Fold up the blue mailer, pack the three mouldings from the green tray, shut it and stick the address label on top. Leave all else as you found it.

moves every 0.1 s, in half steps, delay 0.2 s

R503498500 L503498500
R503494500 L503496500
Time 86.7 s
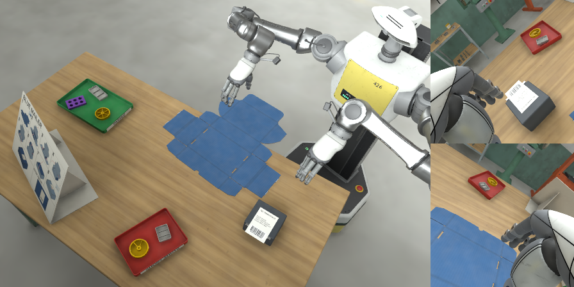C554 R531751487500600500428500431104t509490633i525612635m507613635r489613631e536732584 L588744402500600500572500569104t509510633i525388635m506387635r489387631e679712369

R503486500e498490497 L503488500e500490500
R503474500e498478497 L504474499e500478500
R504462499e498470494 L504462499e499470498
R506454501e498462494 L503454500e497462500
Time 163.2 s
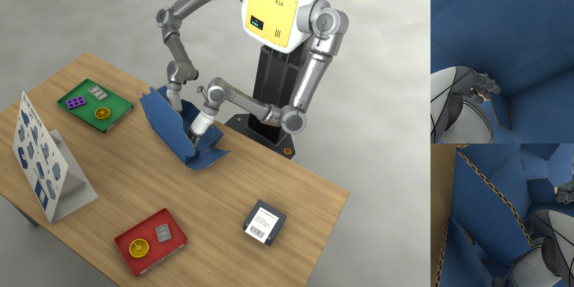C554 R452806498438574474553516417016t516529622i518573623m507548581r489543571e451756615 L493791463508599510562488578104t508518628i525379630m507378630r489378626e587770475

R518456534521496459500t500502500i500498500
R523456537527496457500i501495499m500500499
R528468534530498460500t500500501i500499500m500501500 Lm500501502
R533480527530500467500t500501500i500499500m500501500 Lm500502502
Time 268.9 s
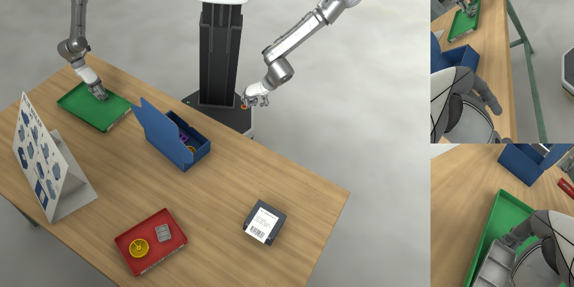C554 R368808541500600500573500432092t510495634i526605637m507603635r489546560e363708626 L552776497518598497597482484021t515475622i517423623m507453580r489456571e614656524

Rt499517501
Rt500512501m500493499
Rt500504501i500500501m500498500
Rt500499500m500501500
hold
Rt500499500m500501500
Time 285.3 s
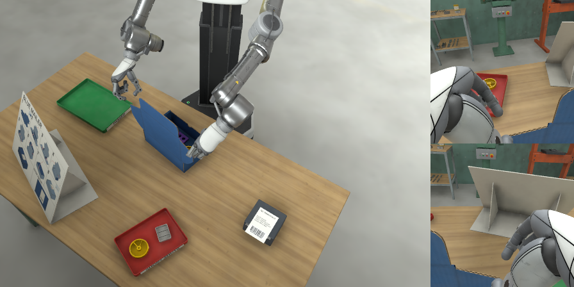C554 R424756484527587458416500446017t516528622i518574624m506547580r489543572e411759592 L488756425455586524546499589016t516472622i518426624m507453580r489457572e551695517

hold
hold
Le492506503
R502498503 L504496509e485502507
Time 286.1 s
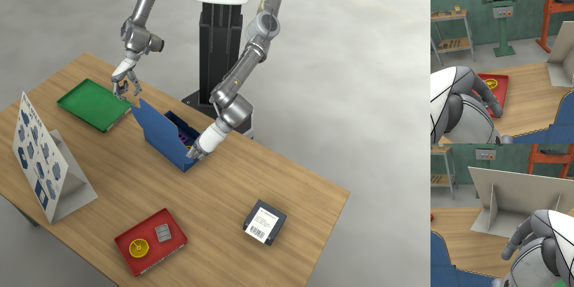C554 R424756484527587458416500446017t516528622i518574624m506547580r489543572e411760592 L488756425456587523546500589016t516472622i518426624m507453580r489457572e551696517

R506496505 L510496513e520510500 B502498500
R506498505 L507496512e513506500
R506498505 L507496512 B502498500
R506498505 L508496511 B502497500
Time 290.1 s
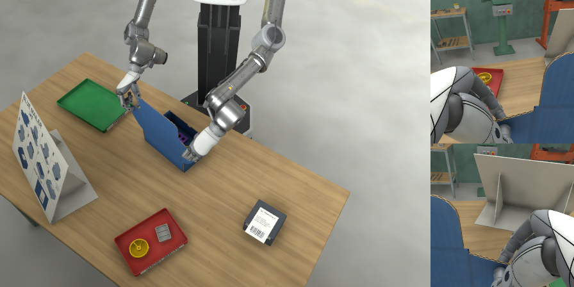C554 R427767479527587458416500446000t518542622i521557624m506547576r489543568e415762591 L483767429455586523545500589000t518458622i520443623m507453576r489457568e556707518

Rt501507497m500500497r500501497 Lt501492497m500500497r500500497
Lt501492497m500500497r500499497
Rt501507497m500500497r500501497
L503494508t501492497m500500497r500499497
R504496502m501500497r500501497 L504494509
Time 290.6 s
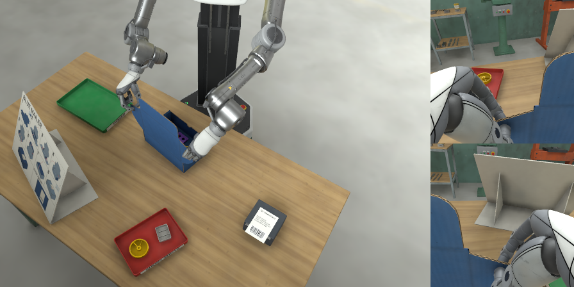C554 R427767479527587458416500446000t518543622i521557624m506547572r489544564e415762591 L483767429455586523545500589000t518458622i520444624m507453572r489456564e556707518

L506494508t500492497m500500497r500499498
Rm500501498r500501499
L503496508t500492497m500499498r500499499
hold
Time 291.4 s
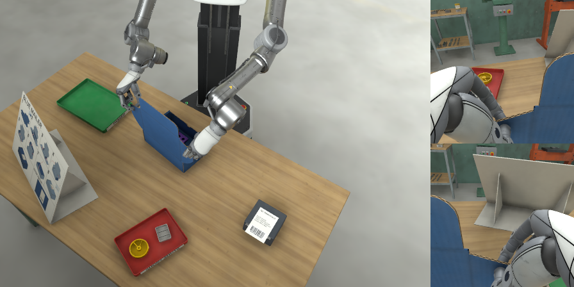C554 R428767479526586456414500449000t518543622i521557624m507548568r489546561e418764592 L483766429453586521542500591000t518458622i519444624m507452568r489454561e563711518

R520498513486534495500e554518502 L509500526504466515500
R520500510486534495500e559516498 L504500525502466516500e535552529
R520502507485534497500e552512493 L499500526502468516500
R524502505486534498500e535504486 L496502528502468516500
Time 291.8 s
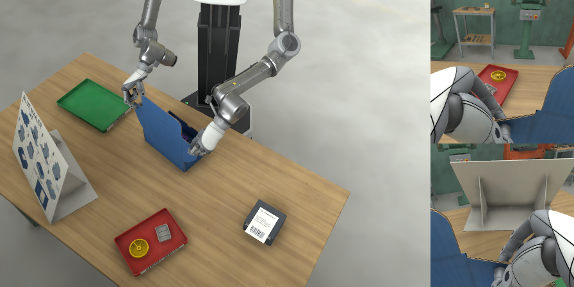C554 R431766482517580442404500471000t518543622i521558624m507548568r489546561e428768594 L486766433441580511518500598000t518458622i519443624m507451568r489454561e576722524

R527500502484534499500e523498480 L493502528501468517500
R528500501483534501500e517496477 L492502529497468520500t500494498r500499499
R530502500480532500500e522498476 L491502532497468520500
R533502497478530501500e534500479 L489502536497470522500
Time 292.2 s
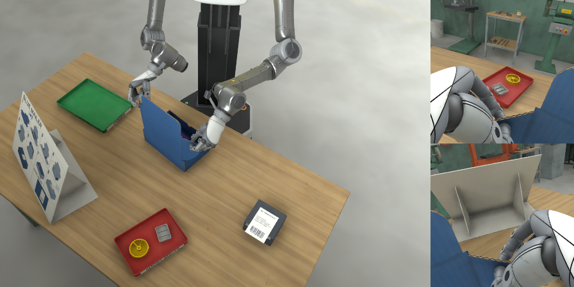C554 R434766482502572431400499497000t519544621i521558624m507548568r489546561e434769592 L486766437431572496494500600000t518457622i519443624m507451568r489454561e577736534

R536502495480526503500 L488504537496474521500t500494498
R542504493481518502500 L486508541496482518500t500494497
R545508496487512502500 L488512544495488514500t500494497
R544514505 L495514544t500493497
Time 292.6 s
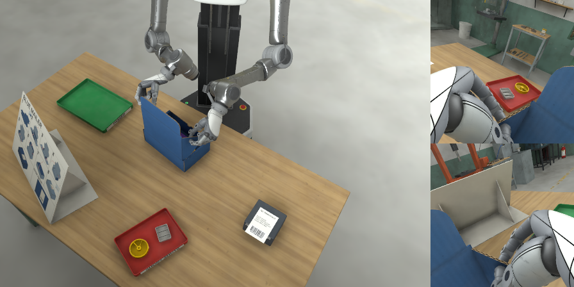C554 R440767481485561422402500518000t519544621i520560624m507548568r489546561e442769589 L484766443424561479473500596000t518457623i519441624m507451568r489453560e572751547

R540518513497500500500 L503518540t500493496
R533524517 L509524536t500492496
R530526520t502507497i501485494r500501499 L511528532t501492496
R529530521e503506518 L512532529t500492496e520512520
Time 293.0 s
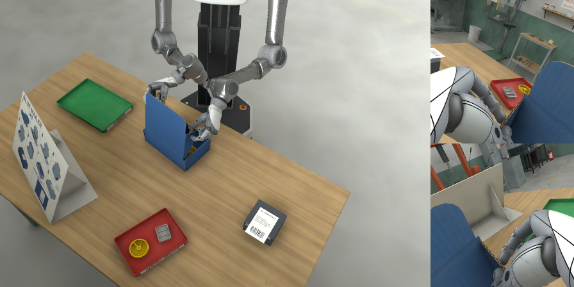C554 R448770483481557420403500523000t518542623i520565626m507548568r489546561e448770591 L486769450423557473468501595000t518459624i518437626m507451568r489453560e573757556

R526534521 L511534527t500492496e519510518
R522536519 L511538524t500492496e515512519
R519536518 L511540522t500492496
R515540519 L512542519t500491496i503514494
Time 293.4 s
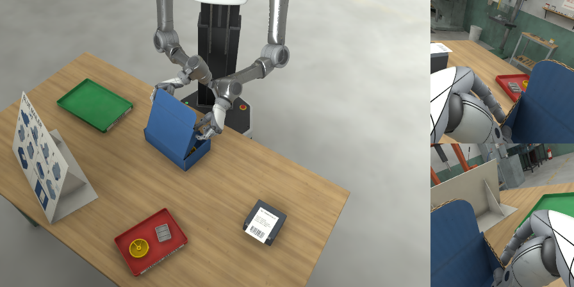C554 R453776488481557420403500523000t518542623i518564626m507548568r489547560e449771596 L491775455422557473468501595000t518460624i518437625m507451568r489453560e577761562

R512540516 L511542514t500491496
R510542513 L508544511t500491496
R508542511 L506544511t500490496
R506544511 L504546509t500490496
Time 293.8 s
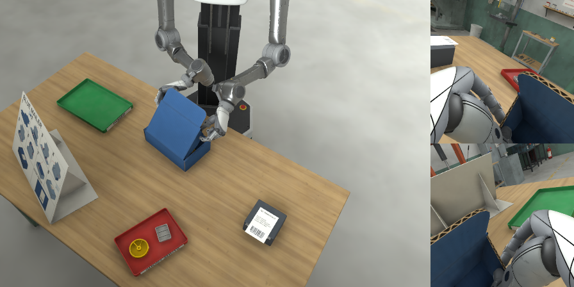C554 R455784492481557420403500523000t518541623i519562625m507548568r489547560e450773601 L494784458422557474469501595000t518460624i520439625m507452568r489453560e578763566

R503536508 L502538506t500490495
R501520504 L498522504t501489495
R501506502 Lt501489495
Lt501489495
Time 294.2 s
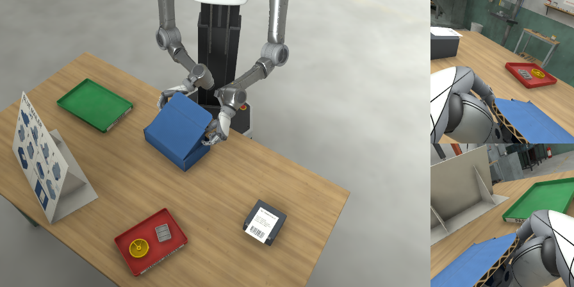C554 R456792494481557420403500523000t518541623i519561625m507548568r489547560e450773603 L496791459422557474469501595000t518461624i520440624m507452568r489453560e576765569

Lt501489495
Rt501505498i501493497 Lt500493497i500506497
Rt500501500i500499500 Lt500499500i500501500
Rt500499500i500501500 Lt500501500i500499500
hold
Rt500499500i500501500 Lt500501500i500499500
Rt500498500i500501500 Lt500502500i500499500
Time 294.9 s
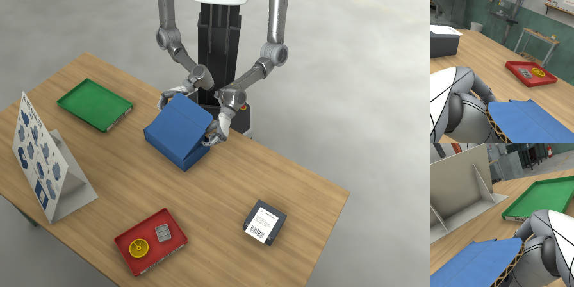C554 R456792494482557420402500522000t518540624i519562625m507548568r489547560e450773603 L495792459422557474469500595000t517462624i520439624m507452568r489453560e576765569

Rt499496500i499504500 L500502503t499504500i500496500
Rt499493499i499507499m500499505r500498505 Lt499506499i499492499m500501505r500502505
Rt499493499i499508498m500499506 Li498491499m500502508
Ri499504499m500500506r500499506 Li499495499m500502508r500501506
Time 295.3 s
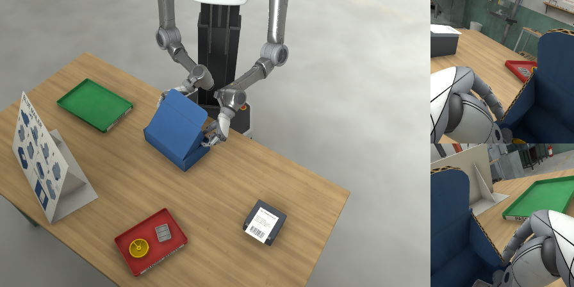C554 R456793494482557420402500522003t517538623i518565625m507548568r489547560e450773603 L495792459422557475470500595004t517464624i520436624m507452568r489453560e576765569

Ri500501500m500500507r500499506 Lt500501499i499499500m499500507r500501506
Ri500498500m500500506r500499506 Lm499499505r500501506
R506494518e495500506 L514494509
R520486555m500500502e498504537 L552484526i500501500m500500502e561498514
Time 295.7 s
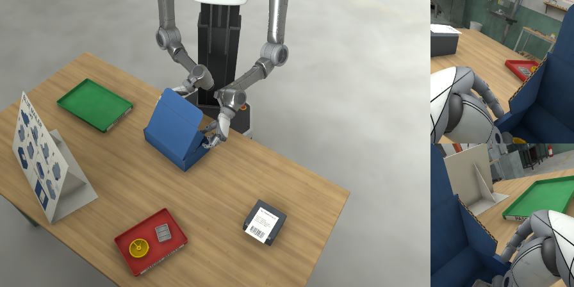C554 R456793494482557420402500522011t517532622i518571624m507547576r489544568e450773603 L495792459422557475470500595011t517468623i518429624m507453578r489456568e576765569

R526482573r500500501e504506552 L568480534
R516486548m500500501 L545486523r500500501
R505496514
hold
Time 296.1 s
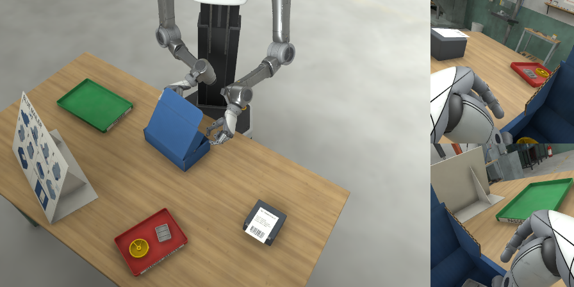C554 R460790505482557420402500521011t517532622i518570624m507547579r489544571e450774611 L505790464422558475469501595010t517468622i518430624m507453580r489456571e588765573

hold
hold
hold
R499498506 L500496503
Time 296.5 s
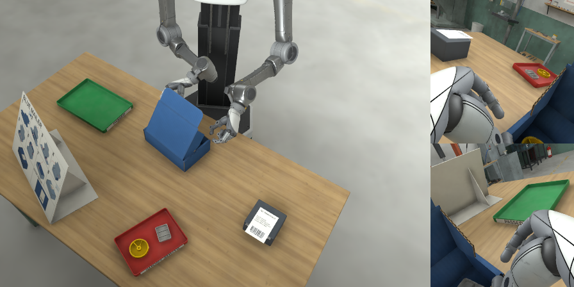C554 R460790504482557420402500522011t517532622i518570624m507547580r489544571e450774611 L505790464422558475470500595010t517468622i518430624m507453580r489456571e588764573

L497498500
hold
hold
R500498503
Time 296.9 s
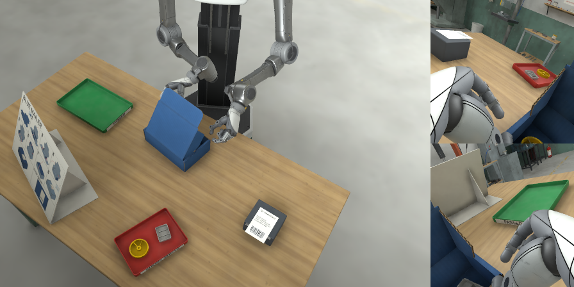C554 R460790505482557420402500522011t517532622i518570624m507547580r489544571e450774611 L505790464422557475470500595010t517468622i518430624m507453580r489456571e588764572

hold
Re471498479
Re439492453
Re426484439
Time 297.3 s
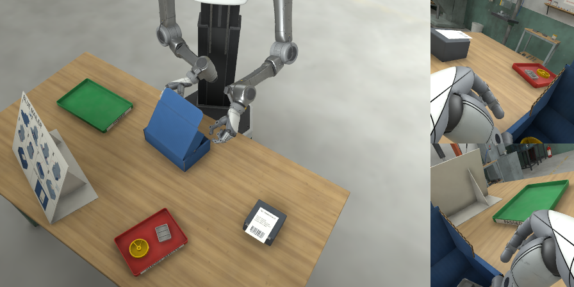C554 R460790505482557420402500522011t517532622i518570624m507547580r489544571e448774610 L505790464422557475470500595010t517468622i518430624m507453580r489456571e588765572

Re429478433
Re434474430
Re447474437
hold
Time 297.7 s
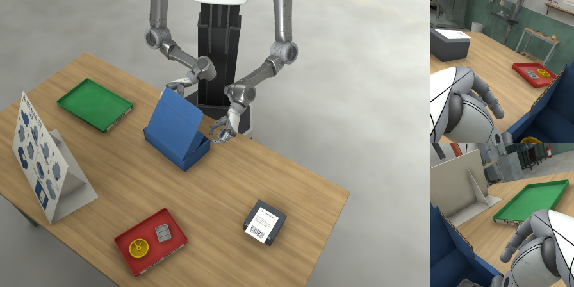C554 R460790505482557420402500522011t517532622i518570624m507547580r489544571e432770597 L505790464422558475470500595010t517468622i518430624m507453580r489456571e588764572

hold
hold
hold
hold
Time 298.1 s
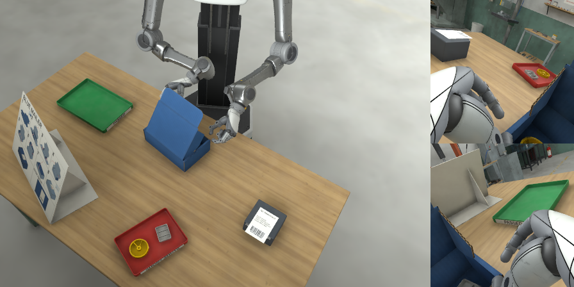C554 R460790505482557420402500522011t517532622i518570624m507547580r489544571e429768593 L505790464422557475470500595010t517468622i518430624m507453580r489456571e588764573

R491456504502488506500t500497500i500503500e487500512 L512488496512496503500t499504500i499497500
R482412506506476511500t499493500i499507500e476502528 L523478490526494505500t499506500i499494500
R476396505508468517500t499490500i499510500e471500535 L526472491532494506500
R474398502507460522500t498489501i498511501e464498535 L526472491532494506500
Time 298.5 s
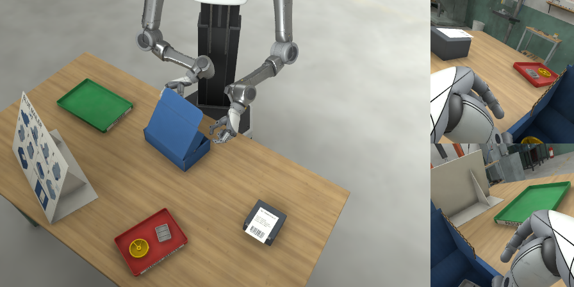C554 R459784505486558420401497516013t516530622i518571624m507547580r489544571e426768596 L507788463422558477468494594013t516470622i518429624m507453580r489456571e592762569

R475406497508454527500t498489504i499511504e455492530 L524472492531494504500
R474414489507450530500t497487507i499510507e429474509 L521472494531494504500
R478422484507448530500t497488509i500511509e405454487 L518472494531494504500
R478432481506448528500t498490507i501511507e395440477 L516472495531494504500
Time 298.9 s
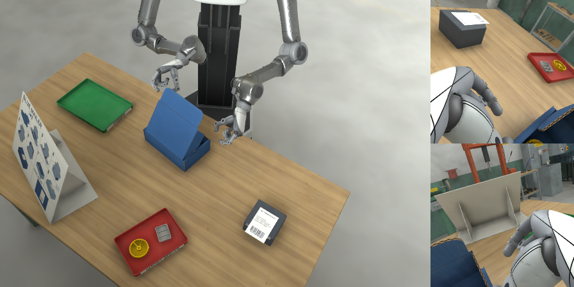C554 R454763505500563423403481484033t514517625i516585626m507547580r489544571e416765601 L512783461420558487464470588019t516474622i517424624m507453580r489456571e598755560

R481442479508448527500t498488504i501510504e393430476 L514472499531494504500
R485450477509448528500i500510502e396420476 L511470502532494506500
R486456475509448528500t499491501i500510501e400408478 L510470503532494506500
R487462472511450527500t499491500i500510499e403398478 L506470505531494504500
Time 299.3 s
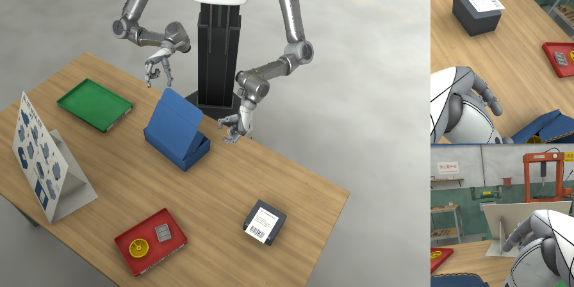C554 R451750500515570430423464447054t511503634i517599635m507547580r489544571e393751596 L515777461418557497461449577019t516474622i517424624m507453580r489456571e600749553

R487468470511448527500t499492500i500507499e414392480 L502468506531494504500
R490474467511448527500t499494499e424388480 L497468510531494504500
R491482464511448527500e436386476 L492468513531494504500
R493490460511448527500e451390472 L488466514529494505500
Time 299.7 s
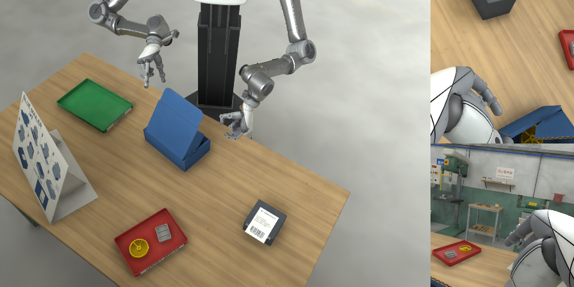C554 R448743494524580444459456420071t509492634i516611634m507547580r489544571e374728592 L516771462415553505460431560019t516474622i517424624m507453580r489456571e600744546

R496498458511448527500e465398467 L482468519530494507500
R496504455511448527500e479406459 L477466523532494506500
R498518451511448527500e492412446 L473468523531494504500
R499528446512450526500 L467468523529496505500
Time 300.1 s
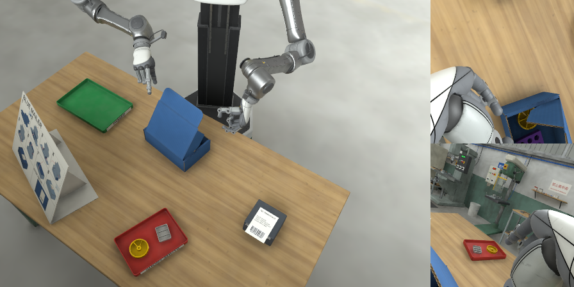C554 R447743486524589461502459409073t509490633i516612634m507547580r489544571e366706584 L512764466412547512461417540019t516474622i517424624m507453580r489456571e596740541

R502544440511450524500 L464472525529496505500
R506560435509452526500 L461472525529494505500
R510572437507460522500 L459474526528494507500
R511578442506468518500 L458476524526496505500
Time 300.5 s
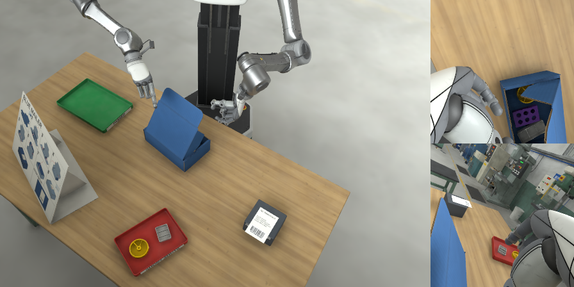C554 R447752474518596477544471415073t509490633i516612634m507547580r489544571e370690568 L504757471410540518463409518019t516474622i517424624m507453580r489456571e589738537

R511582449505474514500 L457478525526496505500
R514584452504480512500 L455476524528494507500
R515586456502488509500 L456478521529494505500
R514588459500492507500 L455480520529494505500
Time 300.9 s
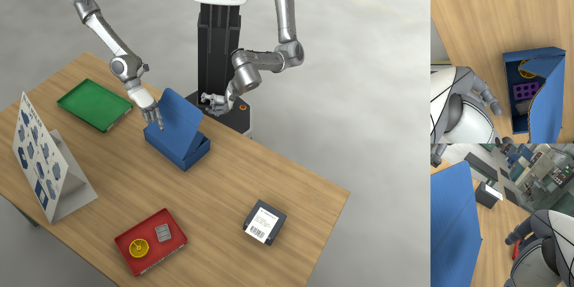C554 R448770461510598485566482427073t509490633i516612634m507547580r489544571e383685549 L494752476408532522467406497019t516474622i517424624m507453580r489456571e581737534

R514592462501494504500 L455482517529494505500
R515586466501496504500 L461484515529494505500e469480483
R511552482 L477490510518496504500e486482485
R508514497
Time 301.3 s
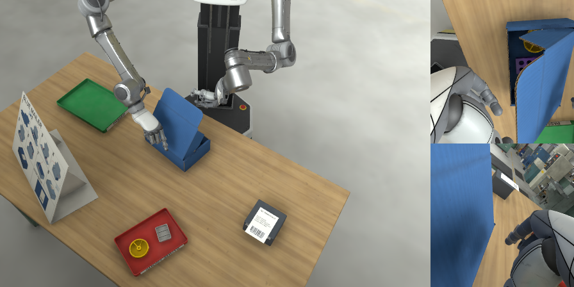C554 R451790452508599487571486431073t509490633i516612634m507547580r489544571e400691536 L484748480406523523471408474019t516474622i517424624m507453580r489456571e573735532

hold
hold
hold
hold
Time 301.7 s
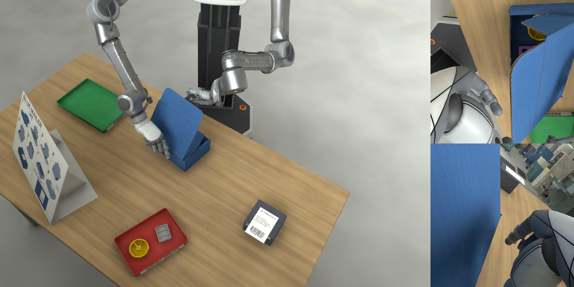C554 R451795450506599487572486431073t509490633i516612634m507547580r489544571e401693535 L482747480405521523472409469019t516474622i517424624m507453580r489456571e573734531

R505500504 L503500500
R505500504 L504500499
hold
hold
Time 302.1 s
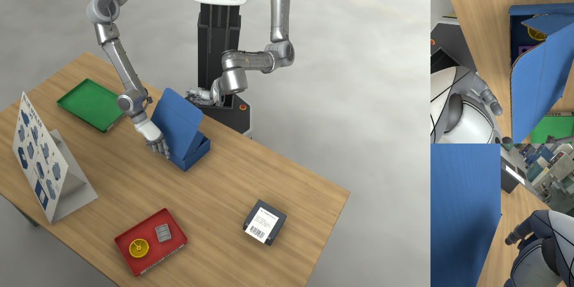C554 R452795450506599487571487431073t509490633i516612634m507547580r489544571e402693535 L482747480405521523472409469019t516474622i517424624m507453580r489456571e573734531

hold
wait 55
R504500505 L498502501t500499500i500501500
R507504510 L488516497t501496500i501504500
R511508514497500500500 L475528494t501495500i501505500e482486489
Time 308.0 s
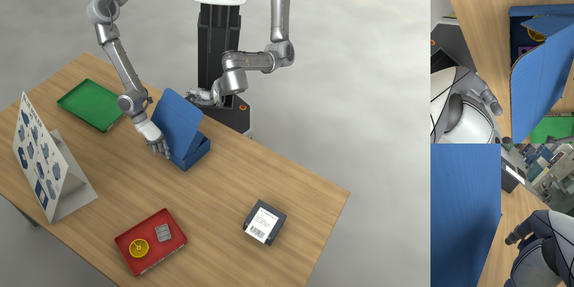C554 R452795450506599487571486431073t509490633i516612634m507547580r489544571e402693535 L482748480405521523472409469019t516474622i517424624m507453580r489456571e573734531

R512514516 L468534494t501495500i501505500e485478484
R512516516500500500500 L470532493500500500500t500496499i500504498e487476482
R510510513 L485520497t501488497i502512495m500500497r500500497e489484488
L497506500t500498499i500502499m500499500r500501500e494492495
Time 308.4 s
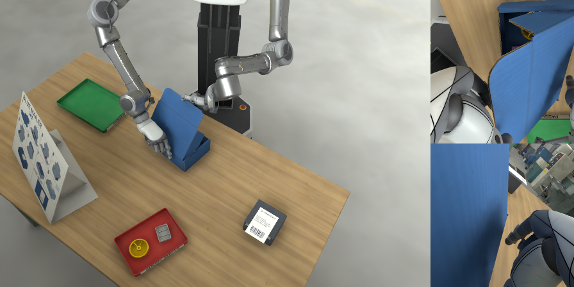C554 R454798452506599486571486431073t509490633i516612634m507547580r489544571e400699538 L475755478405521524472409469011t517469622i518430624m507453580r489456571e570731529

L502498503t500493498i501507498m500500498r500500498
Lt500502502i499497503m500500502r500500502
Lt500499502i500501502r500500501
Lt500499502i500501502
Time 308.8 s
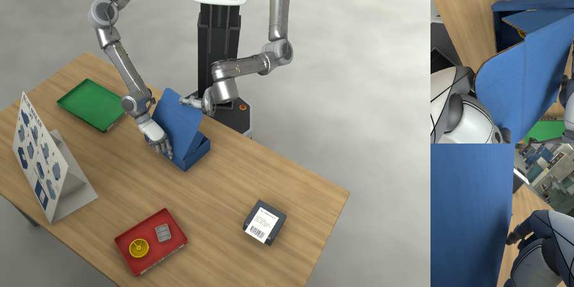C554 R454799453506599486571486432073t509490633i516612634m507547580r489544571e399700539 L475756478405521524472409469001t518462620i519436621m507453578r489456570e570730529

Lt500496501i500504501
Lt501495500i500505500
Lt501495500i500505500
Lt501494500i501505500
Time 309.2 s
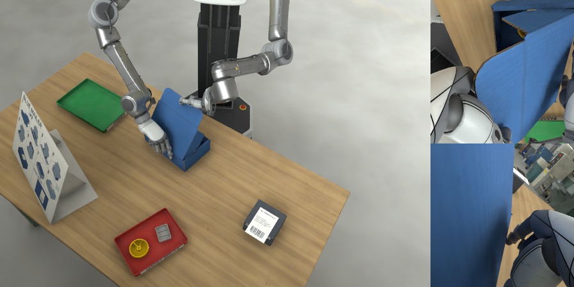C554 R454799452506599486571486431073t509490633i516612634m507547580r489544571e399700539 L475756477405521524472409469000t518460623i519437624m507453580r489457571e570730529

Lt500495498i501505497
Lt501485493i503515491m500500497r500500497
Lt503476486i505524483
Lt503473485i506526482m500500496r500500497
Lt503473485i506526482m500500497r500500497
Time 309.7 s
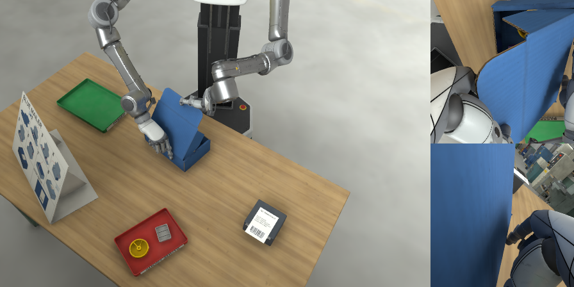C554 R454799453506599486571486431073t509490633i516612634m507547580r489544571e399700539 L475756478405521524472409469000t518457622i519440624m507453579r489457570e570730529

Lt503474486m500500497r500500497
Lt503474486m500500497r500500497
Lt503474486m500500497r500499497
Lt503474485m500500497r500499497
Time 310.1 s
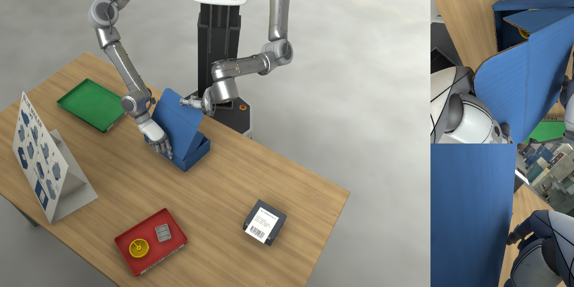C554 R454799453506599486571486431073t509490633i516612634m507547580r489544571e399700539 L475756478405521524472409469000t519456622i519440624m507453576r489457566e570730529

Lt503474485m500500497r500499497
R504496505 L502496503t503474485m500500497r500499497
L501496504t503474485m500500497
L501496504t503474486m500500497r500499498
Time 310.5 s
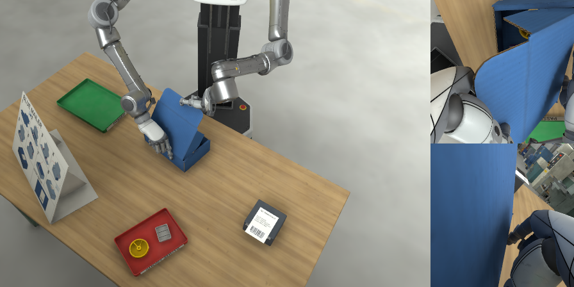C554 R454799453506599487572486432073t509490633i516612634m507547580r489544571e399700539 L475756478405521524472409469000t519456622i519440624m507452573r489455562e570730529

Lt503474486m500500497r500498499
Lt503474485m500500497
Lt503473485m500500497
Lt503473485
Lt503473485
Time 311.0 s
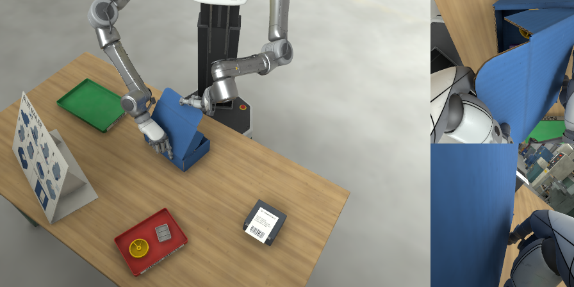C554 R454799453507599487572486432074t509490633i516612634m507547580r489544571e399700539 L474755478405521523472409469000t519456622i519440623m507450570r489453560e570730529

L504498505497500502500t503473485
L510508510488500511500t503473485m500501498
L515518516477500520500t503473485
L517522519471500525500t503473485
Ri500501500 L516522518471500525500t503473485
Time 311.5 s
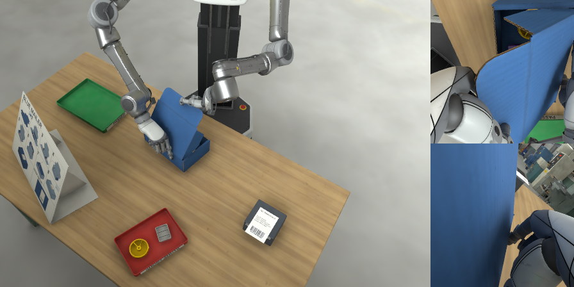C554 R454799453507599487571486431073t509490633i516612634m507547580r489544571e399700539 L475757479404517522477406474000t519456622i519440624m507450569r489453560e574736533

L515524516472500526500t503473486
L512524516471500527500t503473486
L511522514469500526500t503473485
Ri501501500 L508520511471500525500t503473485
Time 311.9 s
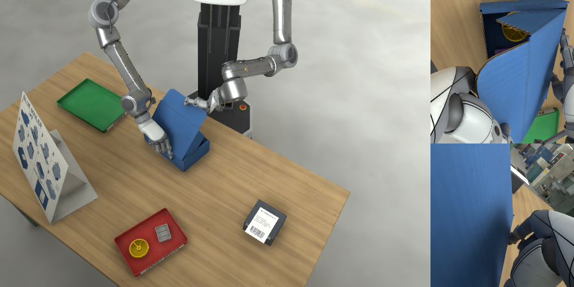C554 R454799453507599487571486431074t509490633i516612634m507547580r489544571e399700539 L478762482402504520495400494000t519456622i519440624m507451569r489453560e581747544

L507518510472500526500t503473485
L507518510472500526500t503473485
Ri501501500 L507520510471500527500t503473485
L507520510469500526500t503473485
